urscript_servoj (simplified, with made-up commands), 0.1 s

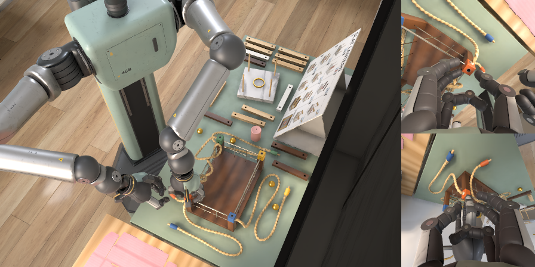R joints 109 63 -116 122 -44 11 -13, 488 -159 185, 16 55 -82, -96 26 -1, 23, tips 0 -21 145, 23 24 147, 0 19 146, -23 -21 97. L joints 110 -8 -120 81 -60 24 -119, 514 -87 137, 0 0 -100, -50 -87 0, 23, tips 0 21 145, 23 -24 147, 0 -19 147, -23 22 98. Torso joints 720. Base. Camera 1058 -305 1442, -46 25 -85, 55 83 -6
right: servoj([1.8989, 1.1072, -2.0222, 2.1370, -0.7692, 0.1967, -0.2334])
right: rq_move(209)
right: set_thumb([0.000, -0.021, 0.145])
right: set_index([0.023, 0.024, 0.147])
right: set_middle([0.000, 0.019, 0.146])
right: set_ring([-0.023, -0.021, 0.097])
left: servoj([1.9204, -0.1385, -2.0909, 1.4211, -1.0467, 0.4226, -2.0814])
left: rq_move(208)
left: set_thumb([0.000, 0.021, 0.145])
left: set_index([0.023, -0.024, 0.147])
left: set_middle([0.000, -0.019, 0.147])
left: set_ring([-0.023, 0.022, 0.098])
set_torso([0.720])
set_base([0.000, 0.000, 0.0000])

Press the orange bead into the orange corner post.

right: set_index([0.023, 0.025, 0.147])
right: set_middle([0.000, 0.020, 0.147])
right: set_ring([-0.023, -0.021, 0.098])
left: servoj([1.9204, -0.1379, -2.0899, 1.4227, -1.0464, 0.4216, -2.0802])
left: rq_move(207)
left: set_thumb([0.000, 0.022, 0.145])
left: set_middle([0.000, -0.020, 0.147])
set_base([0.000, 0.000, 0.0003])
